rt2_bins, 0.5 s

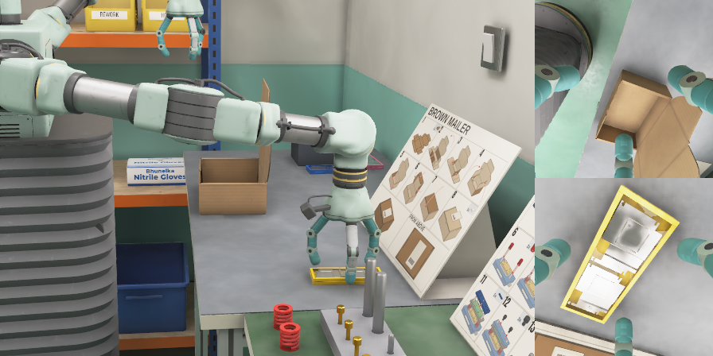R 628 -391 776, 0 0 -100, 15 99 0, 97, tips 0 -56 147, 49 28 147, -49 28 147. L 421 340 1079, 0 0 -100, 71 70 0, 81, tips 0 49 147, 42 -24 147, -42 -24 147. Base. Camera 214 -1596 1288, 21 94 -27, 98 -21 2

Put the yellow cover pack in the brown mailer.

0 128 128 122 128 128 128 101 128 134 128 122 125 128 134 125 128 128 128 128 128 128 128 109 128 128 128 128 128 128 128 128 128 128 128 128
